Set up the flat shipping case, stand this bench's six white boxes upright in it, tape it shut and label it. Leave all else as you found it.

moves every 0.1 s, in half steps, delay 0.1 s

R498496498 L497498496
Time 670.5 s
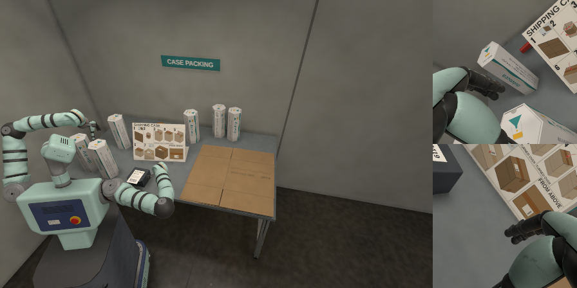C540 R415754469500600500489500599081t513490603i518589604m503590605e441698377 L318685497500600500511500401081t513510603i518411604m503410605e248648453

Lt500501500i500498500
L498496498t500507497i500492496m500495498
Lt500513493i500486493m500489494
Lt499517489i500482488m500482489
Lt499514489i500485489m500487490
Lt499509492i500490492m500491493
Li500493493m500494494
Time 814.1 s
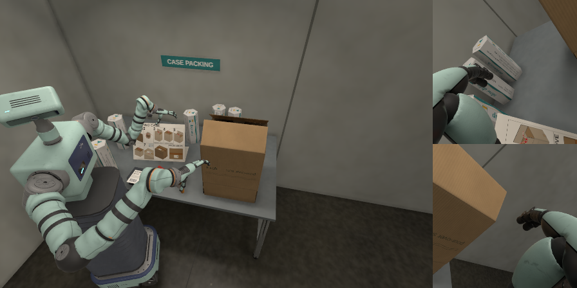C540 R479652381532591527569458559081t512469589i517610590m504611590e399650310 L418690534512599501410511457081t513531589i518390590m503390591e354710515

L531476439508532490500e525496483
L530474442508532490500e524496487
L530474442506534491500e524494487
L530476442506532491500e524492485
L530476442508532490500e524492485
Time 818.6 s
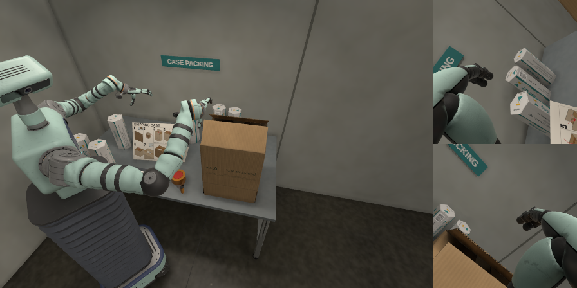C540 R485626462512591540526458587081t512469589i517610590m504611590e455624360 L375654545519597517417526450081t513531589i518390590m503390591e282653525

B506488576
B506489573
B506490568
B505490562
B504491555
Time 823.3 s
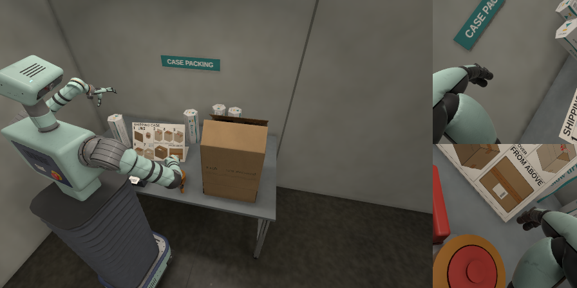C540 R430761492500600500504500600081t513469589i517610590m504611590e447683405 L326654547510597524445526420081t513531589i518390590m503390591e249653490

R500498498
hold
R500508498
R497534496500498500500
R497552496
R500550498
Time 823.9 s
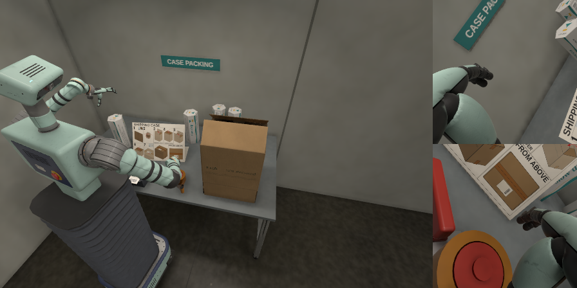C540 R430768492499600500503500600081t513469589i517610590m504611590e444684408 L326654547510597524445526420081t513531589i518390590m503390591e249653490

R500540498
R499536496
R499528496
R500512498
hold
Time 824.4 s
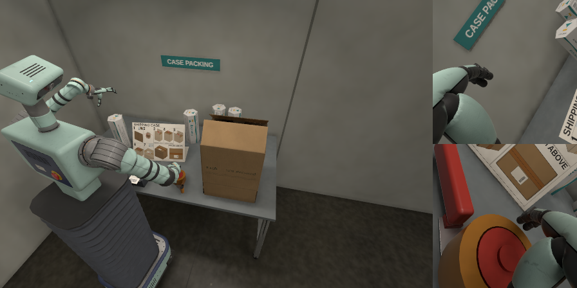C540 R430777492500600500503500600081t513469589i517610590m504611590e438686412 L326654547510597524445526420081t513531589i518390590m503390591e249653490

hold
Rt500501501i500499501m500498502
Rt500505504i500495504m500495504
Rm500495504
Ri500495504m500495504
Rt500502502i500496504m500495504
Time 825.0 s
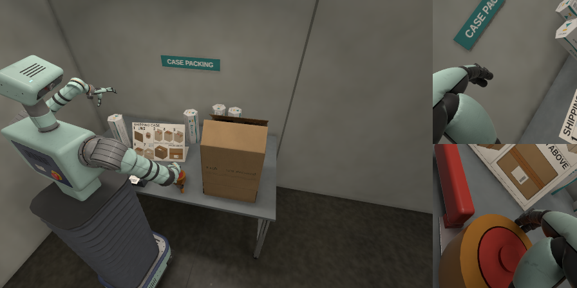C540 R430777492500600500503500600081t513473593i517605594m504606595e438686412 L326654547510597524445526420081t513531589i518390590m503390591e249653490

Ri500496504m500495504
Rt500502501i500497502m500495503
Rt500503502i500499500m499500500
Rt500503502i500500499m500501499
hold
Rt500502502
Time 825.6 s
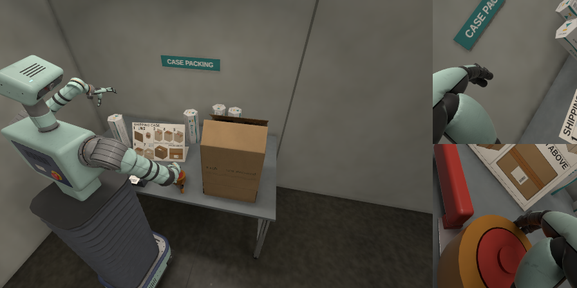C540 R430777492500600500503500600081t513478597i517604595m504603597e438686412 L326654547510597524445526420081t513531589i518390590m503390591e249653490

Rt500503502
Rt500503502
hold
Rt500502501
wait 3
Rt500504501i500495502m500497501
Rt501516505i500488505m500493502
Rt501527507i500482507m500489503
hold
Rt501525506i499484506
Rm500490503
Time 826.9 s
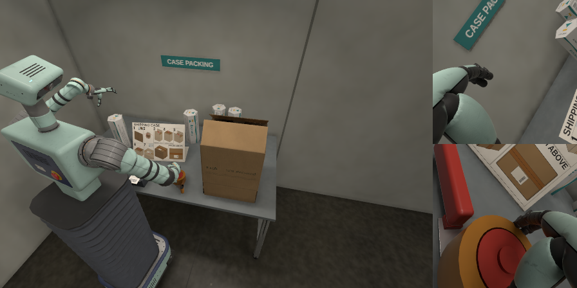C540 R430777492500600500503500600081t513486600i518600596m503601598e438686412 L326654547511597524445526420081t513531589i518390590m503390591e249653490

Rt500524505i499483506
Rm501490503
hold
R502496498 L501498496
R500462498 L512506486495502497500
R500418498e553478468 L525518473489506494500
R500392498e563468466 L532524466487508494500
R500384498 L532526464486506492500
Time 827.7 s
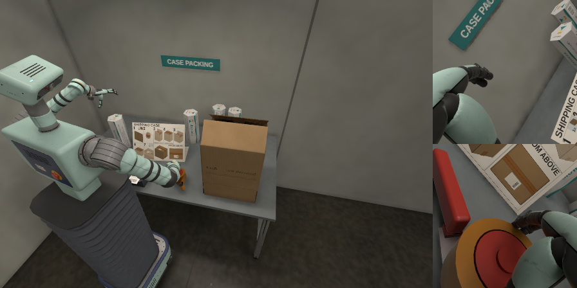C540 R430766492500600500503500600081t512486600i519599597m503600598e447683406 L330658543514597518443523421081t513531589i518390590m503390591e251655490

R500384498 L530528464484506493500
R500386498 L530526464484508493500
R498386500 L532528466484508493500
R498386500 L531528468486506492500
R500388500 L530526466486506492500
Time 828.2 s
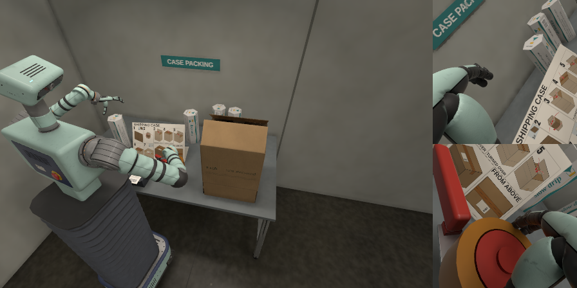C540 R430736492500600500503500600081t512486600i519599597m503600598e459673401 L339666534521598503440515422081t513531589i518390590m503390591e254660490

R500386500t502523505i497484505 L530526466484508493500e519528494
R496388501500498500500 L532528466484508493500
R493392503498496500500e530446521 L534526465486506492500
R484400513498490502500e524446532 L544520465489504494500
R476408523500484502500 L559516465491504496500
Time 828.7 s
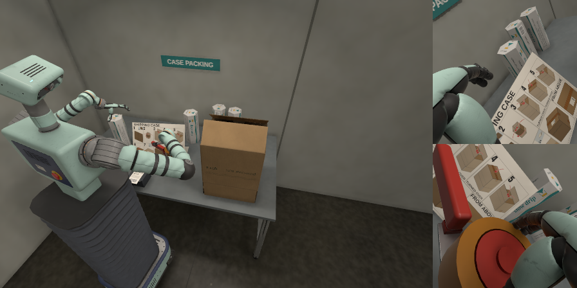C540 R430707493500600500501500600081t513486600i518599597m503600598e467660406 L349674524527596488436509424081t513531589i518390590m503390591e260667489

R465418533500476500500 L577508465495504497500
R457430543500470500500 L591500463
R452436548500466502500 L597496462500500498500e590516522
R450440548500466502500 L595496464e592514515
R465458531502478500500 L562496474e562508507
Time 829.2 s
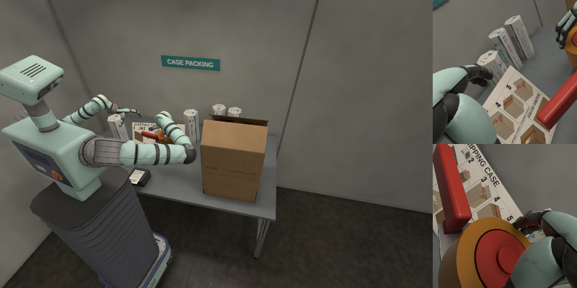C540 R419688504500600499474501597081t514486600i517599597m503600598e464651422 L373676515529595484435507425081t513531589i518390590m503390591e281671494

R485480509502492500500 L522496488
R493492497
L495496495
Rt499524505i498485505m502491502
hold
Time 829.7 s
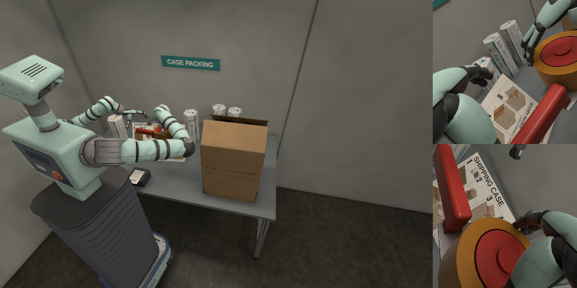C540 R416685507500600500468500595081t514486600i517599597m503600598e464650424 L378676512529594485435508425081t513531589i518390590m503390591e284671494

L498498500
L496498501
hold
hold
L519528492501500494500
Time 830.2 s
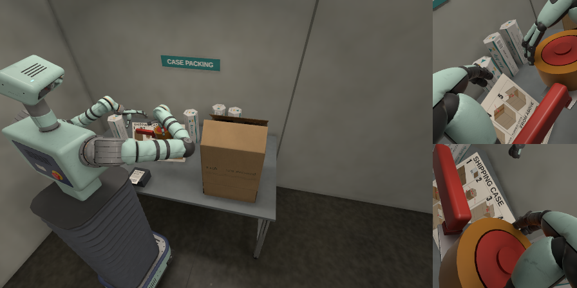C540 R416685507500600500468500595081t512486600i517599597m503600598e464650424 L378676513529594485435508425081t513531589i518390590m503390591e284671494

L543558488502500489500
L550568485504500487500
L544568486504500487500
L528564489504500491500
L513558494
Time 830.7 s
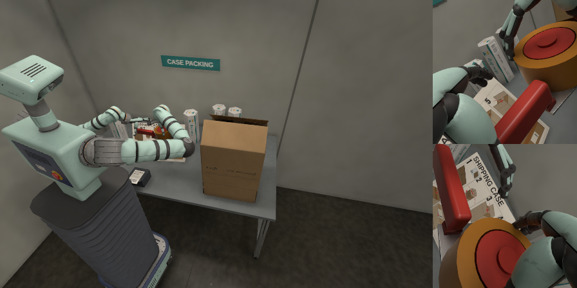C540 R416685507500600500468500595081t512486600i517599597m503600598e464650424 L389692510537592486435515425081t513531589i518390590m503390591e288682484

L503552495
L499546496500500498500
L498526498
R498496498 L498508498
hold
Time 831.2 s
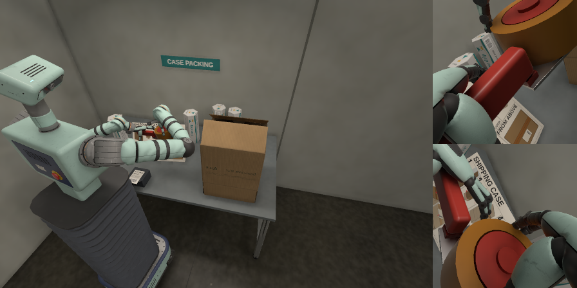C540 R416685507500600500468500595081t512486600i518599597m503600598e464650424 L390704510539591487436516425081t513531589i518390590m503390591e288686480

hold
Rt502524505m502490503
hold
L497496496
hold
L499496496
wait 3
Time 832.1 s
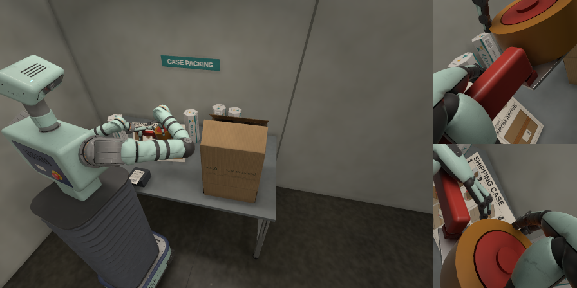C540 R416685507500600500468500595081t512486600i518599597m503600599e464650424 L390704510539591487436516425081t513531589i518390590m503390591e288686480

Lt504498502i500499499
Lt528480509i502497497m500497500
Lt550452505i503493495m500492500
Lt553424489i504493495m500485496
Lt525410471i503493494m500486495
Rt503524505i497486505m502490502 Lt490421466i502496496m500492497
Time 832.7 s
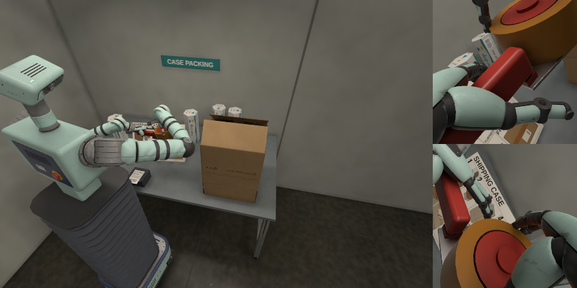C540 R416685507500600500468500595081t512486600i518599597m503600599e464650424 L390704510539591487436516425072t574462584i521382584m503375588e288686480

Lt475450477
Lt480474489i500505505m500502502
Rt502521504i498483505m504487503 Lt483486500i499536519m500523516
Lt476493509i497574507m501569514
Lt468502515i497579473m501589480
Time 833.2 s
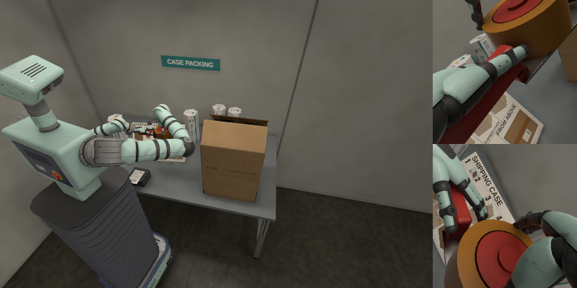C540 R416685507500600500468500595081t513488601i516601596m502602598e464650424 L390704509538592488434517427020t570437573i520413599m504398603e288685480

Lt459506513i497553458m501569452
Lt462501506
Lt469492497i500507477
Lt471487493i499504477m500500483
Lt470488495i499503476m501499482
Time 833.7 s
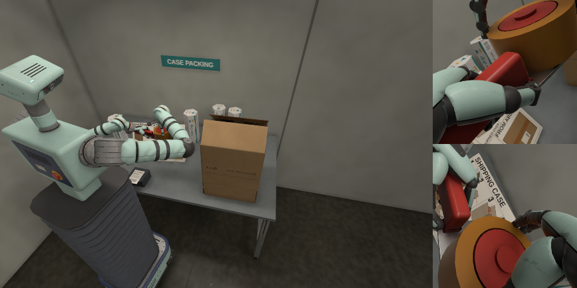C540 R415686507500600500467500594081t514487601i519600597m505601598e463650424 L391703509539591486435517426000t552459590i518461575m504467570e288685480

R504492497500502500500t499510503i497492503m500494502 Lt472486492i499503474m501498480
Rt501500500i500500501m500500501 Lt474484490i499502472m501497479
Rt500499499i500501499m500501499 Lt478477485i499501471m501496478
Rt500498499i499501499m500501498 Li499500470m501495478
Rt497494497i500504496m500503496 Lt480476483i499500470m501494478
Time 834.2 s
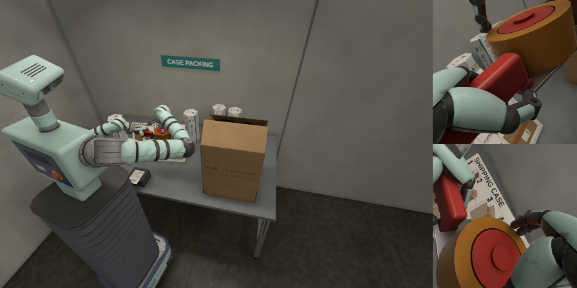C540 R416685507499600500467500595081t515487600i519601596m505602597e464650424 L390704510538592487435516426000t545463590i518463574m504468568e288685480

Rt498485492i499508495m499508494 Lt481475482i499500469m501493477
Rt499486491i499507495m499508495 Lt494485483i500494473
Rt500489492 Li500493473
Ri499502498m499503498 L498494498t495485484i500495474
Rt500497497m499501499 Lt496484485i500495473m501490480
Lt496483485i501494474
